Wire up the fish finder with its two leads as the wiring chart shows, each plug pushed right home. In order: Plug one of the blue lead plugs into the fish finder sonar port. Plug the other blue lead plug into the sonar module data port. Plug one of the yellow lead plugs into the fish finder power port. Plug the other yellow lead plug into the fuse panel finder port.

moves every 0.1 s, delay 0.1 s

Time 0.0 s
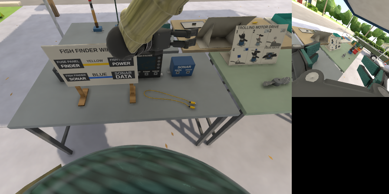C553 R530564365582516556558478421112e554469287 E517552

hold
R495499503499498501500
R489497508498494502500
R481494513496490504500
R473491518494487505500
R468490521493485506500
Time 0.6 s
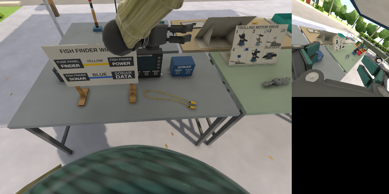C553 R522561371573523565569477431112e558469287 E517552

R466490522493483507500
R466489523493482507500
R467489523493483507500
R466489523493483507500
R465490523493482507500
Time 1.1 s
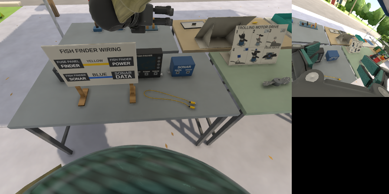C553 R506556382550539577587479455112e567471288 E517552

R466490522493482507500
R466489522493482507500
R466489522493482507500
R466489522493483507500
R465490522493483507500
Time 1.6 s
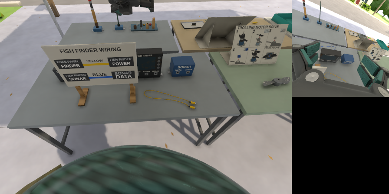C553 R488551394519554582598486487112e577477295 E517552

R465489522493482507500
R467490521493483507500
R471491520494484507500
R476493515495487506500
R484495510497492504500
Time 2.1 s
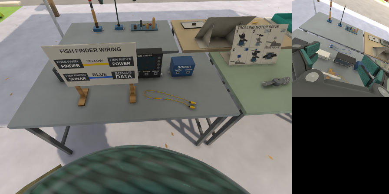C553 R471545405489565575599498517112e582487305 E517552

R491496505499495503500
R496498502
hold
R499500500500500500500
hold
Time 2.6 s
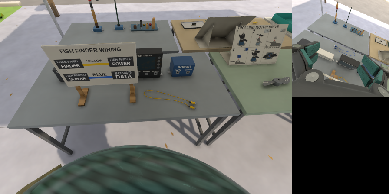C553 R467544407482566573597501522112e583491309 E517552

hold
hold
hold
B500500502
B500500509
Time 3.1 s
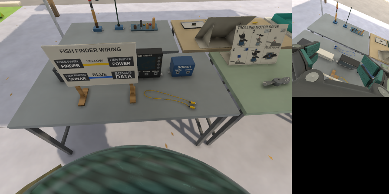C553 R467544407482566573597501522112e583491309 E517552

B501500519
B501500528
R498501501 B501500536
B502500545
R498500499 B502500553
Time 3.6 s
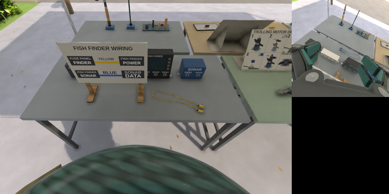C553 R467544407482566573597501523112e583491309 E517552

B502500560
B503500566
R499499500500499500500 B503500571
R499499500 B503500575
B503500579
